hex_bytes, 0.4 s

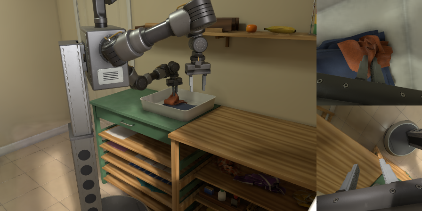R 173 372 1259, 0 100 0, -99 0 -12, 48. L 103 615 1951, 4 100 1, 96 -4 28, 8. Base. Camera 704, -1 34 94, 100 4 0

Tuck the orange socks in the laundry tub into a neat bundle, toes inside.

8008008008008008008F481087686D86C7FB80EF55800800800
